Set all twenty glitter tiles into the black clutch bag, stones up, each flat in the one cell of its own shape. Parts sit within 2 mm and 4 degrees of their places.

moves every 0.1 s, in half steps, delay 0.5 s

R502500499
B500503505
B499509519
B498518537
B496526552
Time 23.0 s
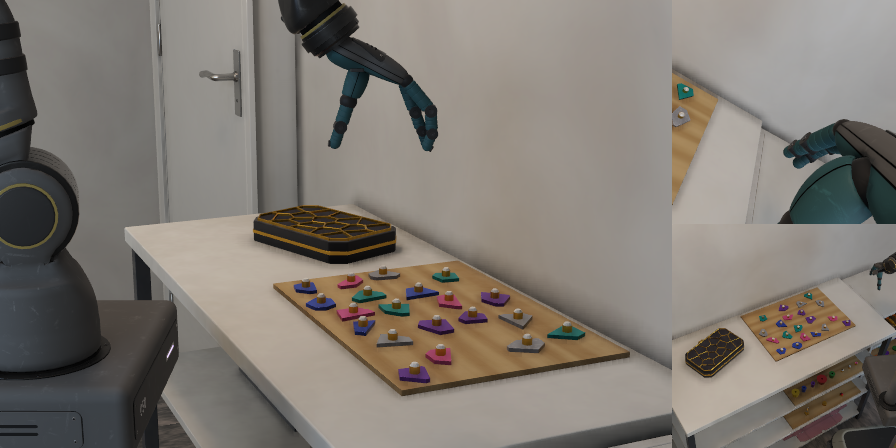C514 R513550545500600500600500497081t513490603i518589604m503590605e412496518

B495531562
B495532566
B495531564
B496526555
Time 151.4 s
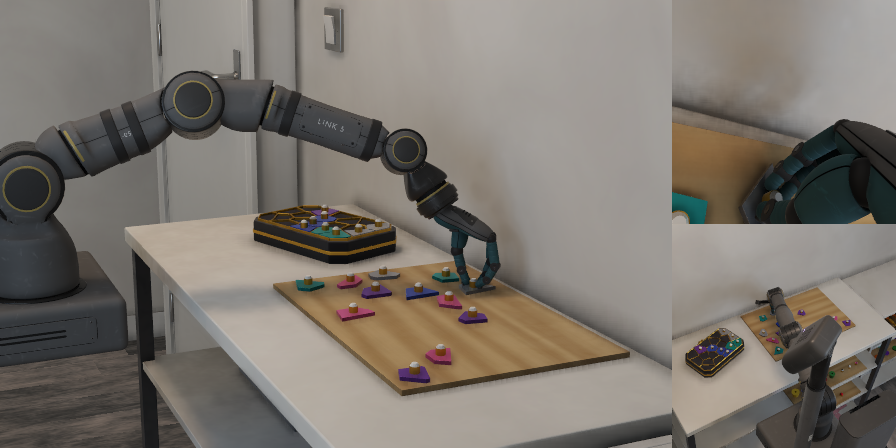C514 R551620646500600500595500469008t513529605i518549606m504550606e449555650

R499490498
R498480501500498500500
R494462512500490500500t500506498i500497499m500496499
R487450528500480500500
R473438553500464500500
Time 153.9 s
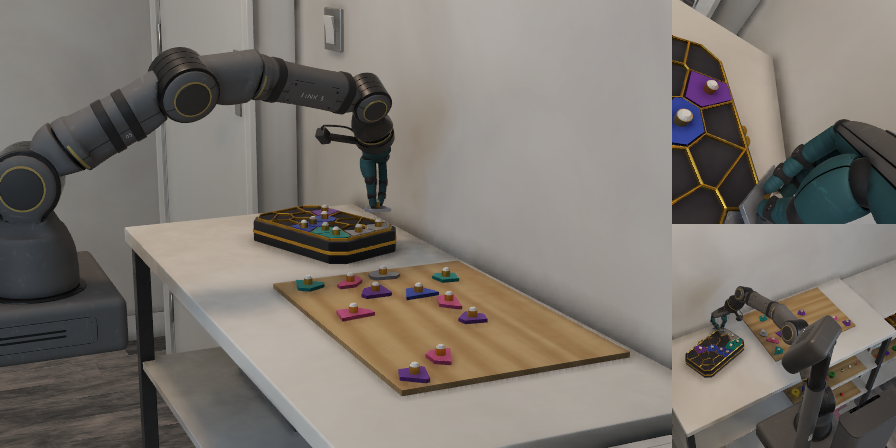C514 R515605715500600500519500598006t513530605i517547605m504550606e447550650

hold
R499508498500496500500
R497518497500492500500
R496524498500490500500
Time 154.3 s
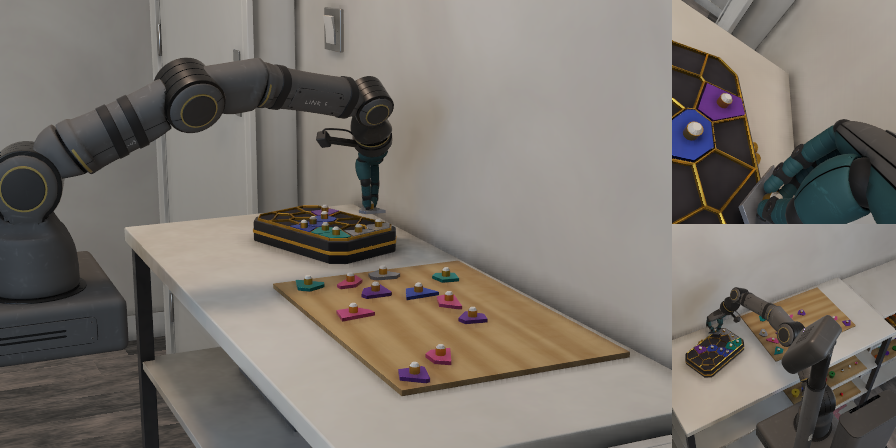C514 R514606718500600500513500599006t513530605i518547605m503549606e447551651

R499524498
R499520498
R499514498
R499510498
R500508500
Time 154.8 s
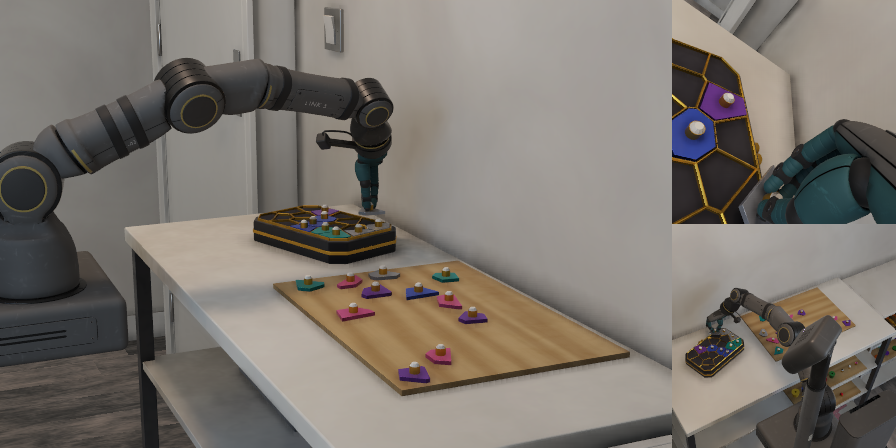C514 R514608718500600500511500599006t513530605i518547605m503549606e448552651

hold
hold
hold
hold
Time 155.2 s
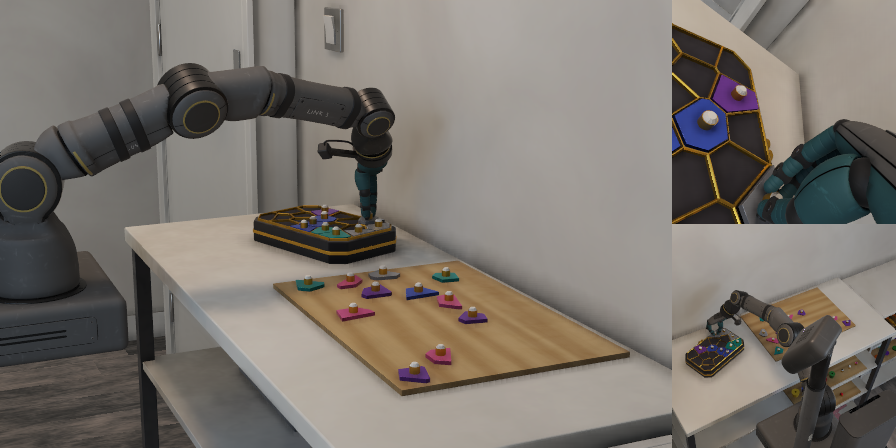C514 R514611718500600500508500600006t513530605i518547605m503549606e448553651

hold
Rt499505499i500498500m500497499
R500498497t500502500i500499500m500499500
Rt500499500i500501500m500501500
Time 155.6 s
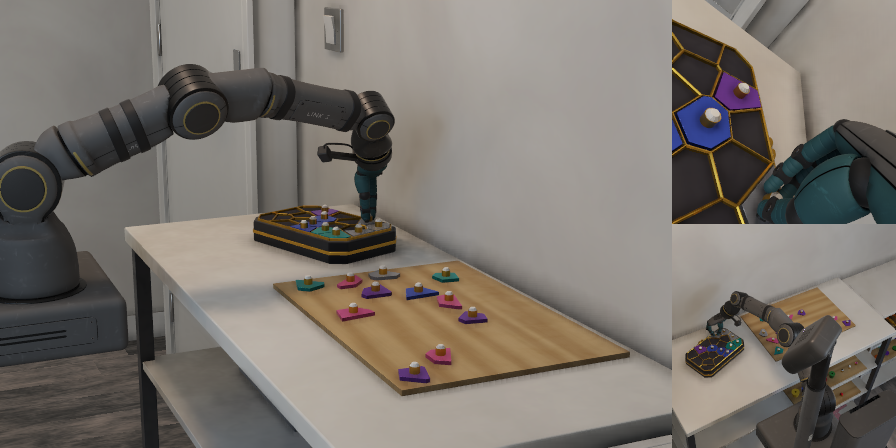C514 R514612718500600500508500600006t513530605i518547605m503549606e448553651

Rt500499500m500501500
Rt500498500i500502500m500502500
R500496500t500497500i500503500m500503500
R500484500t500494500i500506500m500506500
R500468497t500495499m500505499
R501458486t500498499i500503500m500502499
R502456468
R505468442m500499500
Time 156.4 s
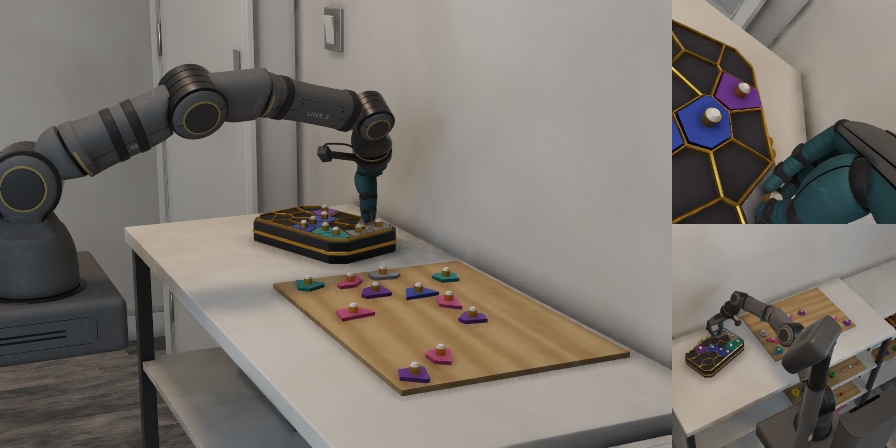C514 R514612717500600500508500600009t512528605i518549606m503551606e448553651

R506482418m500499500
R508492396
R508496380500498500500
R511498370
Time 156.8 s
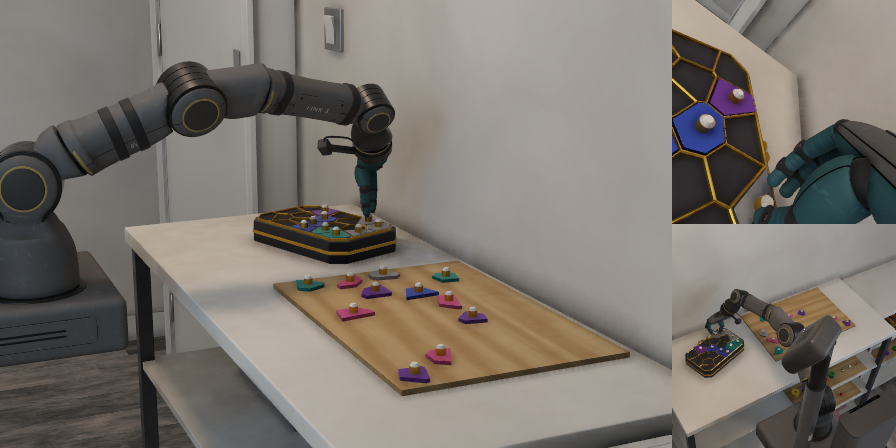C514 R514607717500600500508500600019t512524604i518554606m503556605e448551650

R510502366
R510516366
R510532369
R508540380
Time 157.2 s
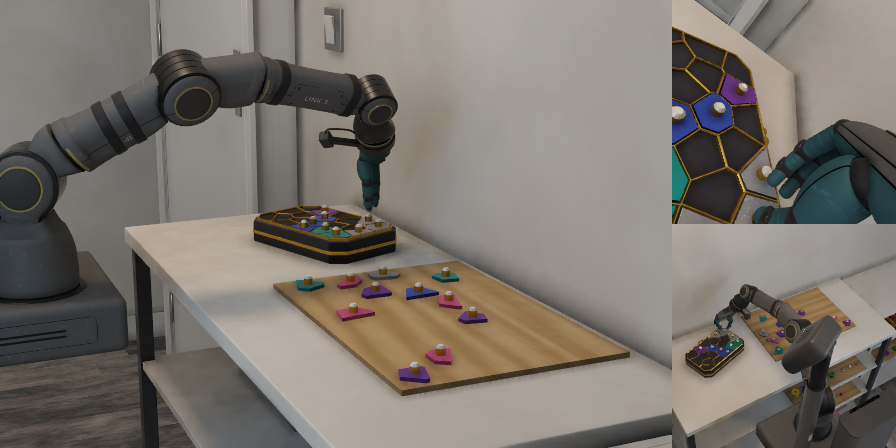C514 R515604703500600500509499600018t512524604i518554606m503555605e446546640

R508540398
R505534424
R504528448
R502516470
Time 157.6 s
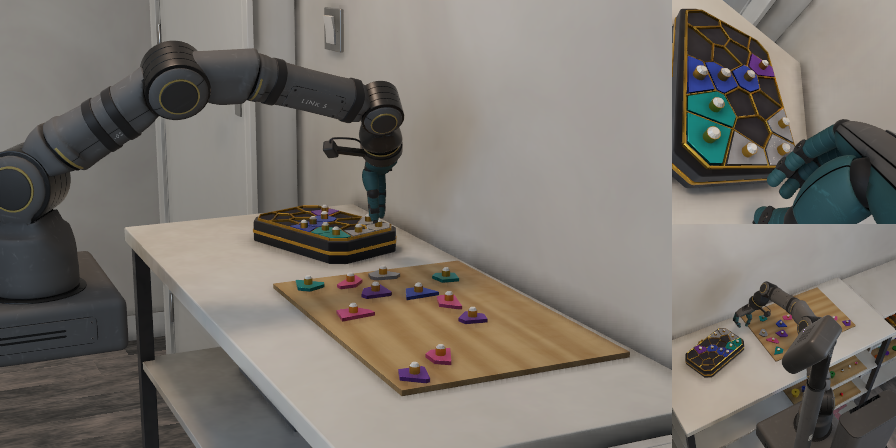C514 R517605681501600501508499600018t512524604i518554606m503555605e445543629

hold
hold
hold
hold
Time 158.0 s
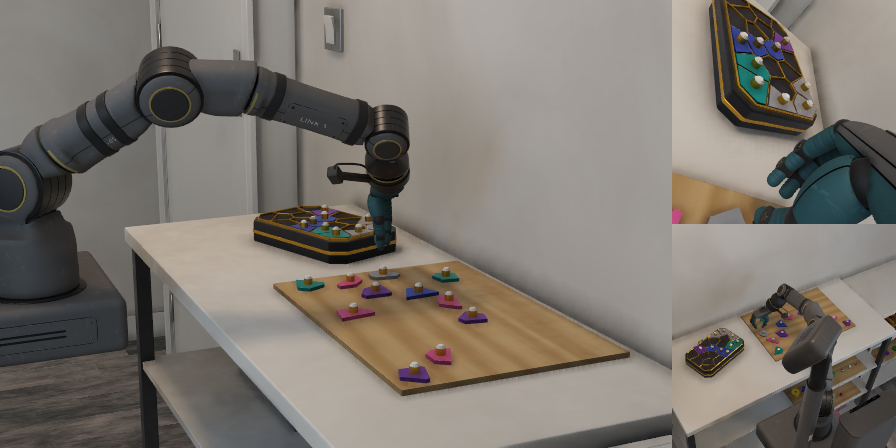C514 R518612665500600501508499600018t512524604i518554606m503555605e445545623

R500500500
hold
R498500501
hold
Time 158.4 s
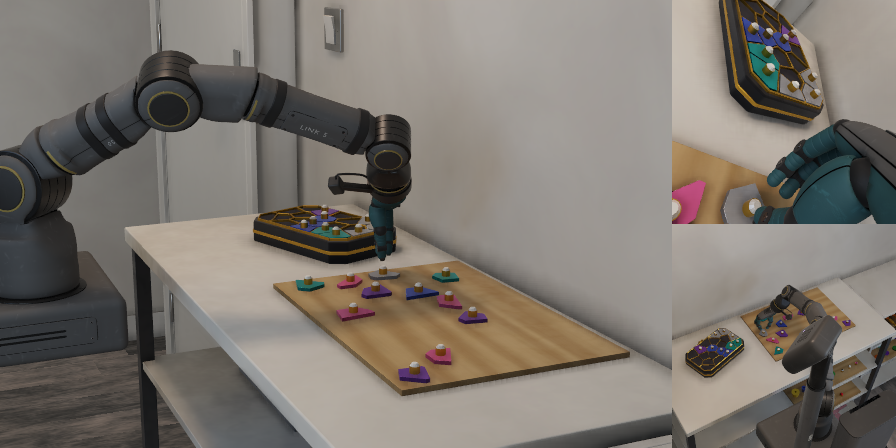C514 R518613663500600500508500600018t512524604i518554606m503555605e445546622

hold
R500500500
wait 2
R500512500
R500524500
R499532498
R500530497
R500522497
R500516500
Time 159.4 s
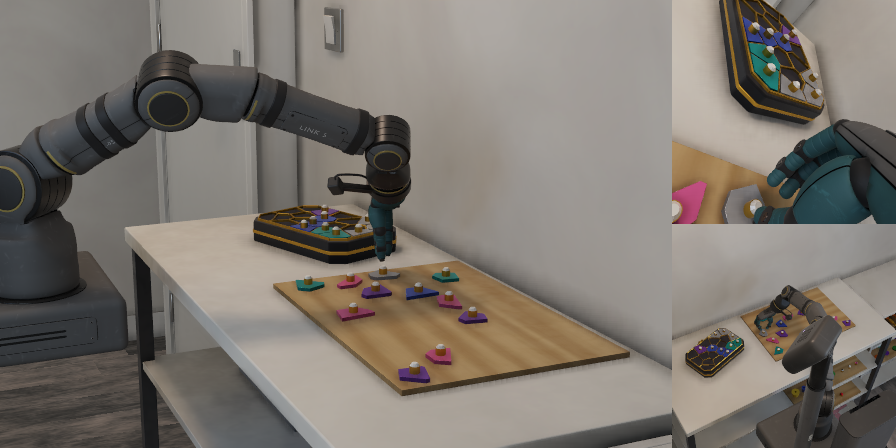C514 R518614663500600500508500600018t512524604i518554606m503555605e445546622

hold
hold
R500502500
hold
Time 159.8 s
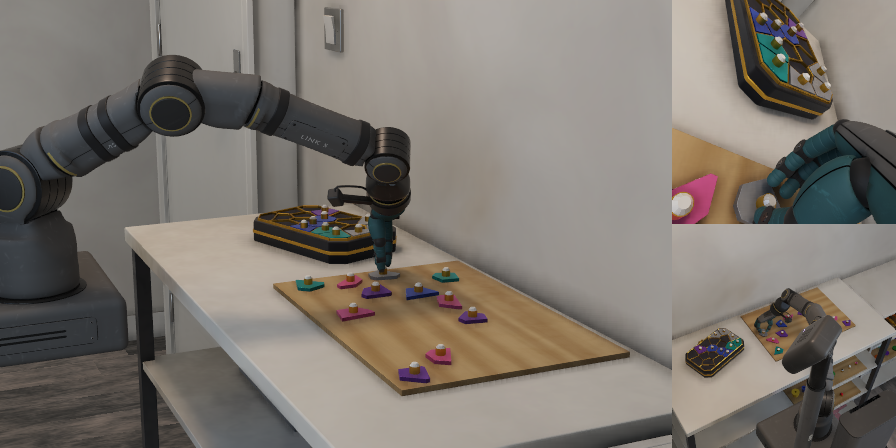C514 R518619663500600500508500600018t512524604i518554606m503555605e446548622

hold
Rt500504500i500495500m500495500
hold
Rt500499500i500494500m500495500
Rt500498500i500493500m500495500
Ri500494500m500495500
Ri500493499m500495500
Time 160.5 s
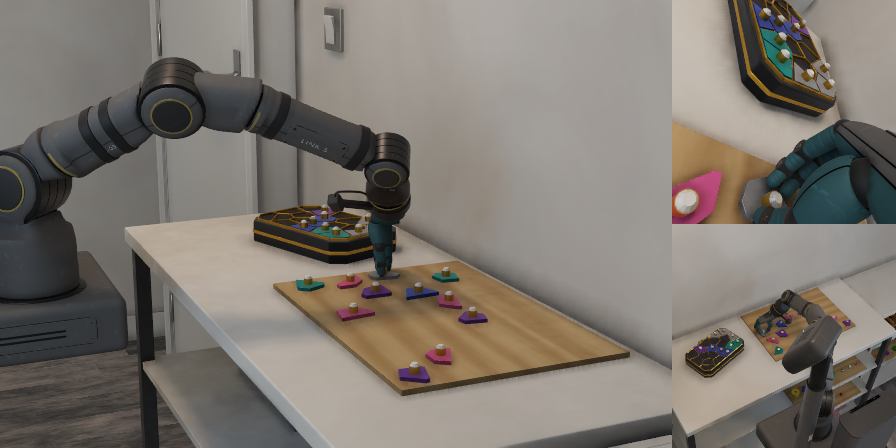C514 R518620663500600501508499600017t512524604i518553606m503554605e446548622

Rm500494500
Rt501505499m500499499
Rt501509498i499496498
hold
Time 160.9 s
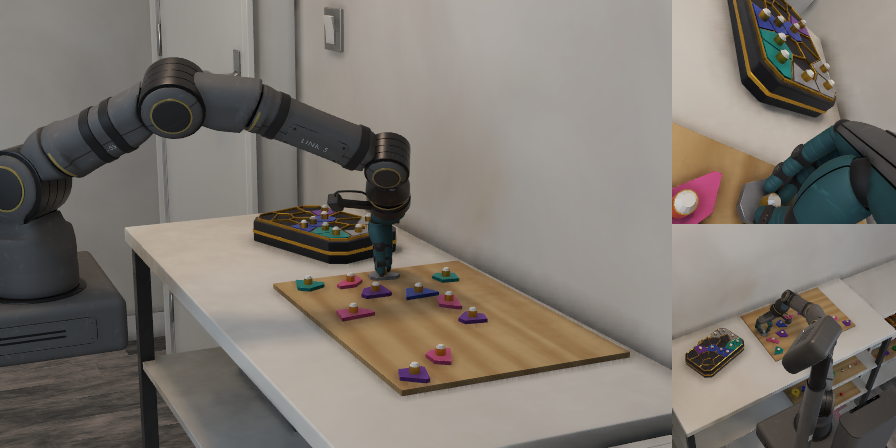C514 R518620663500600501508499600010t512524604i518546606m503547605e446548622

R500496500t501509498m500499499
R500488500m500497499
R500472503500504500500t501506499
R498456510500514500500t500504499i500496499m501498499
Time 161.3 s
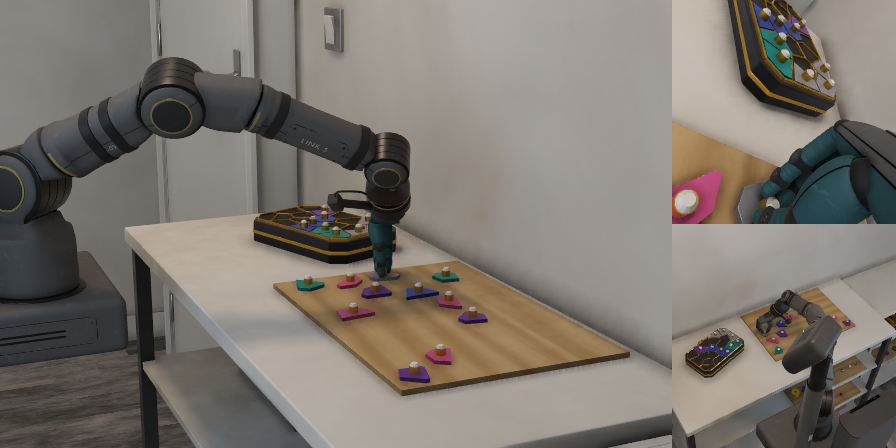C514 R518620663500600500508500600007t513525604i518543605m503545605e446548622

R496442521500530500500
R494434531500546500500t500505499
R493438542500562500500
R489450550500576500500t500506499
R487468557500584500500t501507498i499495498
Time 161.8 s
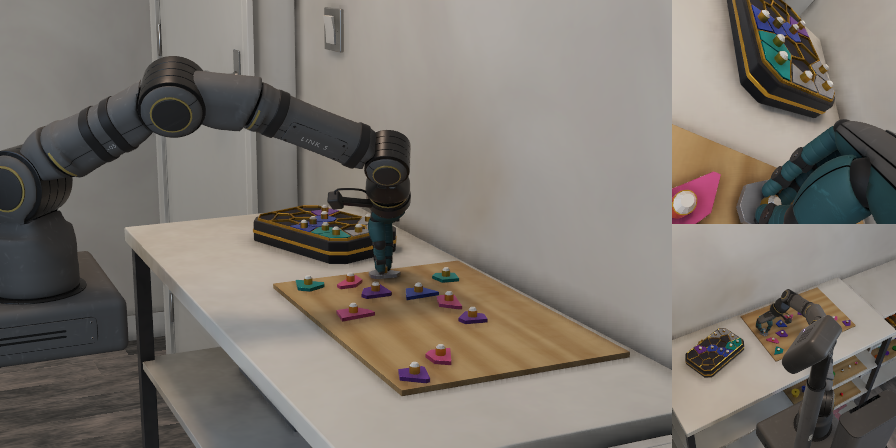C514 R518617663500600500509500600006t513526604i517544605m503545605e445546622

R485484561500590500500t501508498
R485494561500590500500m500497499
R488496561500592500500
R488498561500590500500
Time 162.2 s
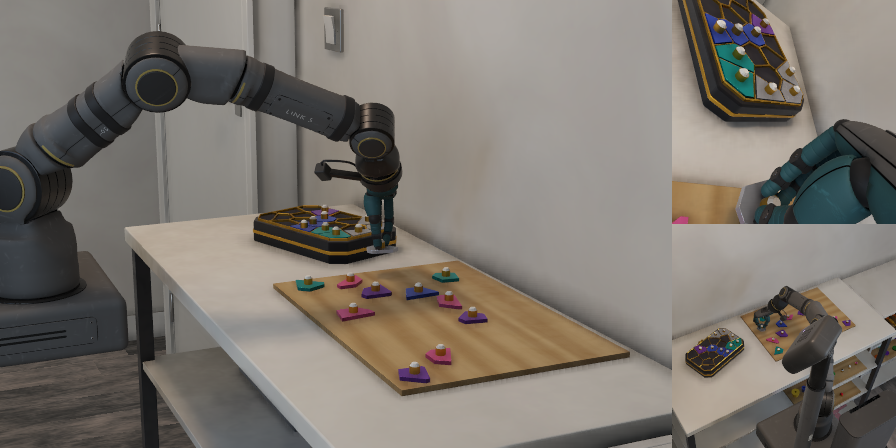C514 R517607668500600500535500594007t512525604i518543606m504546605e437535626

R489496563502590499500
R489496563500590497500
R488496561499592498500
R488494561497592497500
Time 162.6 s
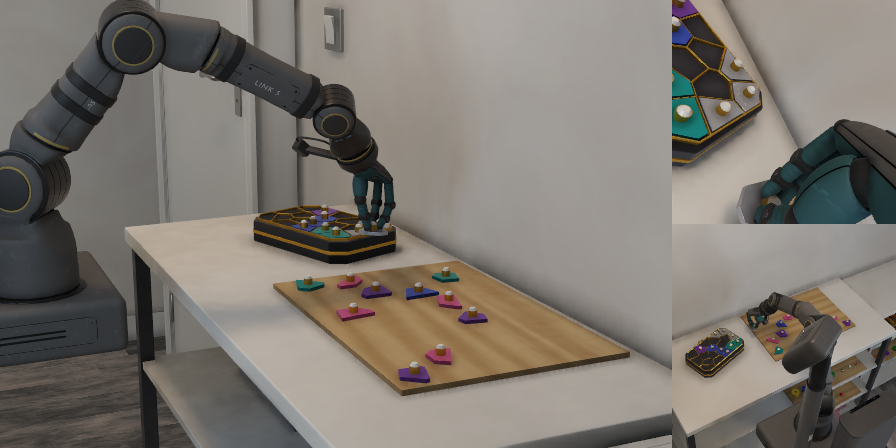C514 R514605678499600499576501565006t512526604i517543605m504546605e428526638

R489492563497594497500
R489494563496592495500
R489496563496592498500
R488500558496586498500
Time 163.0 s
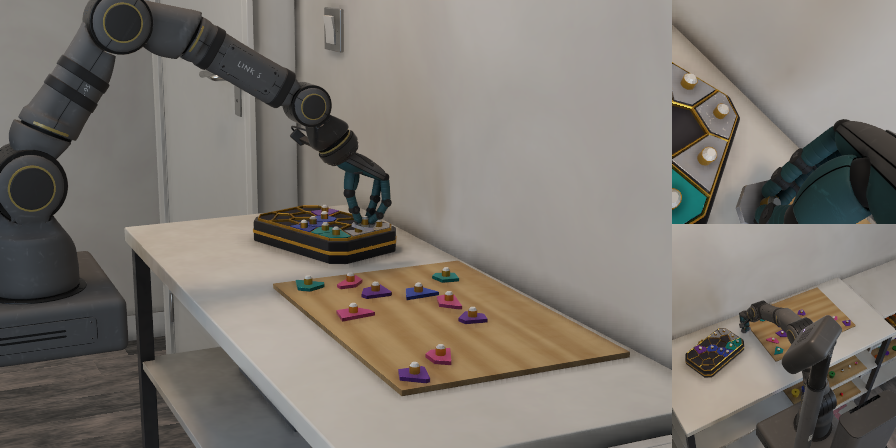C514 R512605688498600501598502520006t512526604i517543605m504545605e421525657

R489504553497578500500
R490508542499562498500
R493514529500546500500
R495514517500528500500
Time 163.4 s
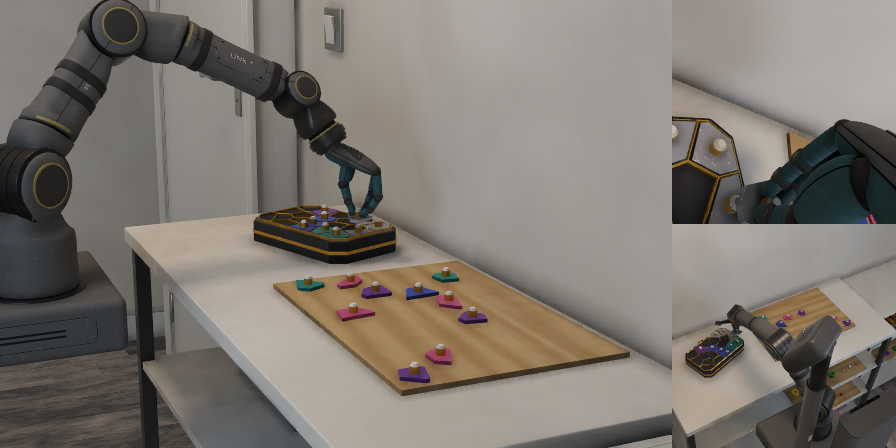C514 R510604698499600501595501468006t512526604i517543605m504545605e417534674

hold
Rt500505499i500497499m500498499
hold
hold
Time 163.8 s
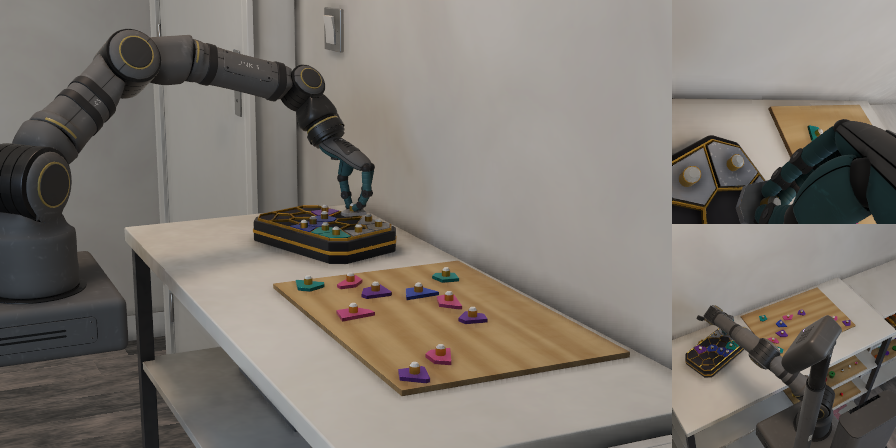C514 R508605707500600500573500432006t512526604i517543605m504545605e421547683

hold
hold
R502500496
hold
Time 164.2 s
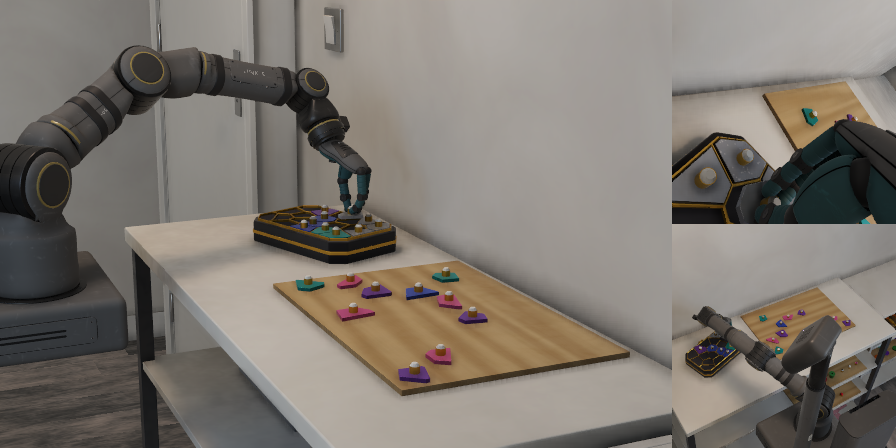C514 R508607708500600500566500425007t512525604i517544606m504545605e423549684

hold
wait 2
R503500497500502500500
R506504495500504500500
R506508495
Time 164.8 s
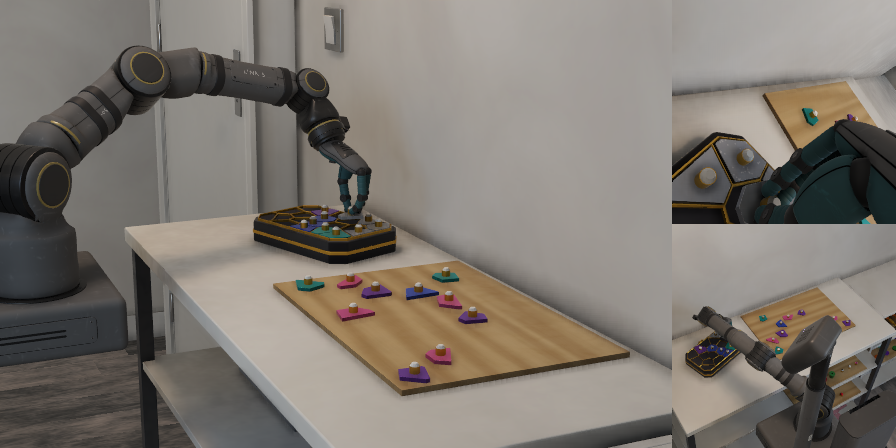C514 R508607708500600500567500425007t512525605i518544606m504545605e423549684

R505514493500504500500
R502518496
R502520496
R502518499
R502514499
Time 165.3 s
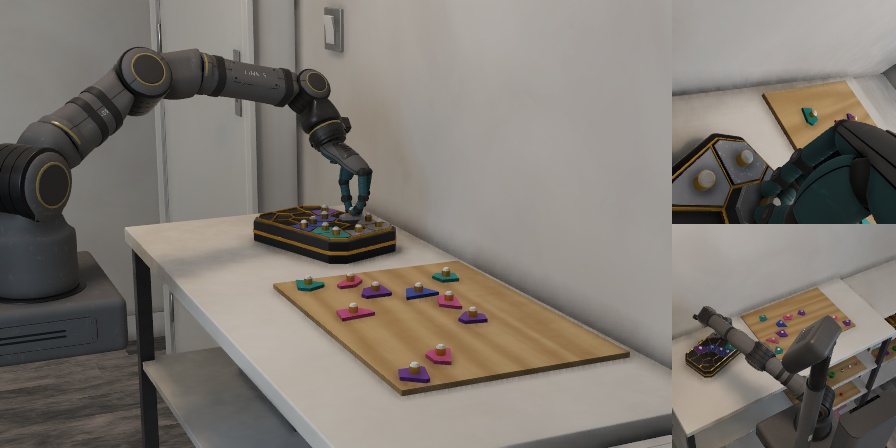C514 R509607708500600500565500424007t512525605i518544606m504545605e424550684

R500510497
R500506497
hold
hold
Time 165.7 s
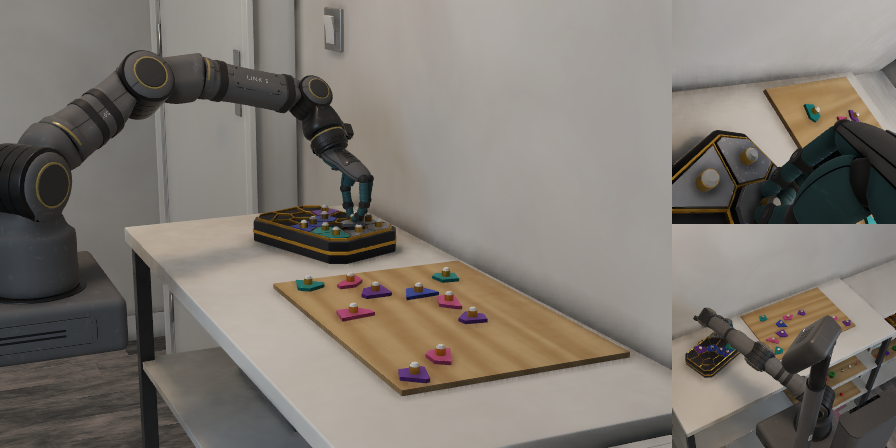C514 R509611707500600500565500424007t512525605i518544606m504545605e424552684

hold
Rt500505499m500499500
Rt500502500i500499500
Rt500499500i500501500m500501500
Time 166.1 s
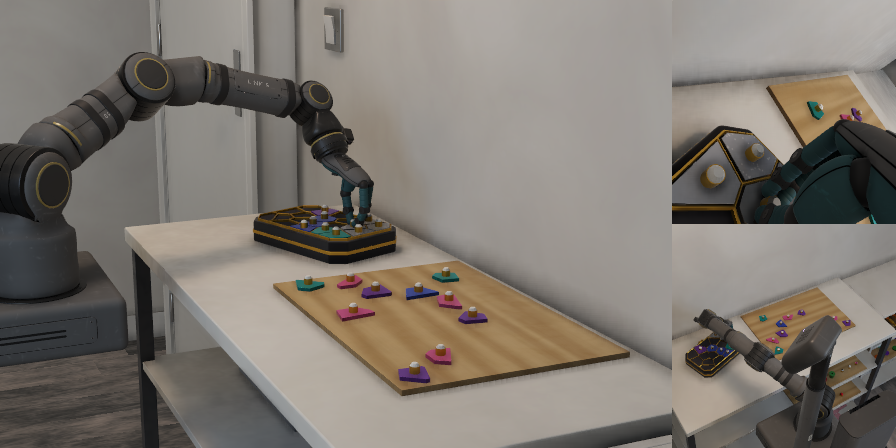C514 R509612707500600500565500424007t512525605i518544606m504545605e424552684

Rt500498500i500501500
Rt500498500i500502500m500502500
R500496500t500497500i500503500m500503500
R500482500t500496500i500506500m500507500
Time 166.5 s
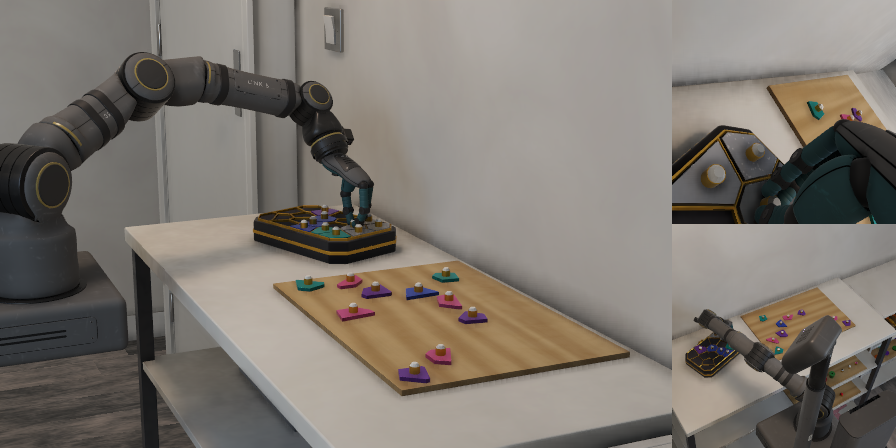C514 R509612707500600500565500424007t512525605i518544606m504546606e424552684

R502468496t500498500i500509500
R506458482t501501500m500505500
R514458466500502500500t501504500
R523470440500504500500
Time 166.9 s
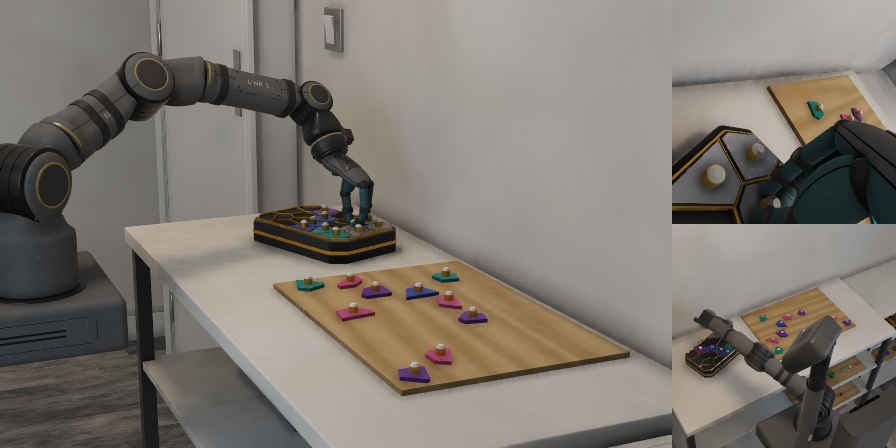C514 R509612707500600500565500424011t512523605i518546606m504548606e424552684

R534482418500508500500
R543494394500510500500
R550498377500510500500
R552500368500510500500
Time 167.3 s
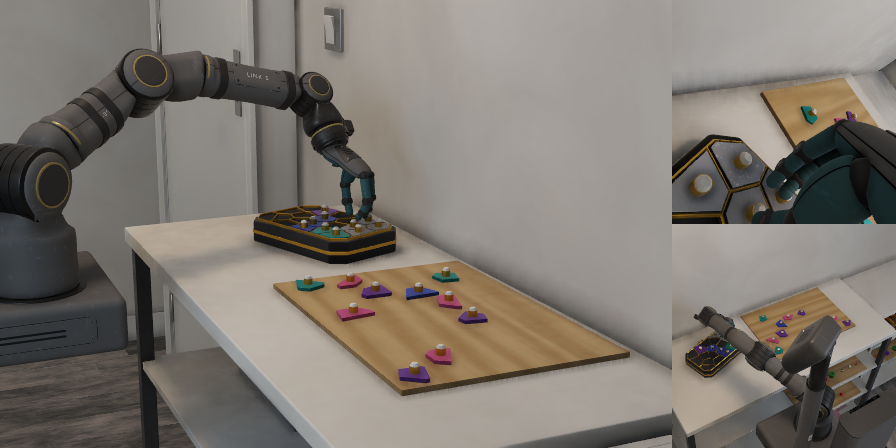C514 R510606705500600500565500424020t513522605i518554606m504554605e424549683

R554498364500510500500e531492465
R554500364500510500500
R554498364500512500500
R556500362500512500500
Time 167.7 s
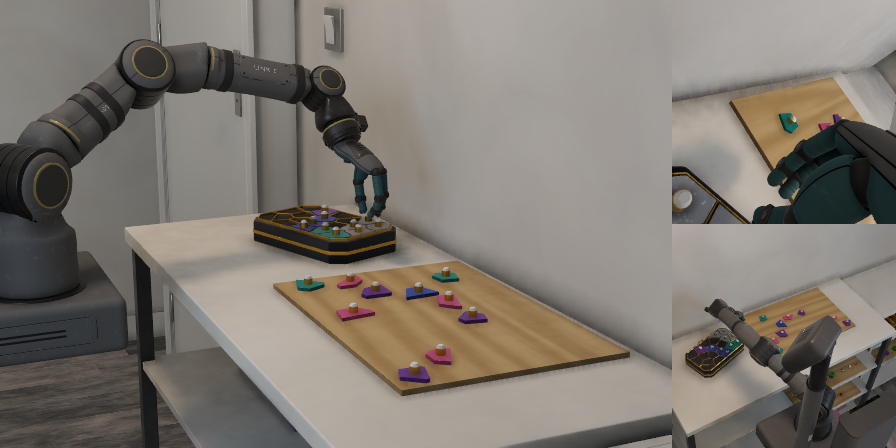C514 R516604690500600500561500421018t513524605i518555606m504554606e427546678

R556502362500512500500
R554516364500510500500
R554530366500510500500
R548540379500510500500
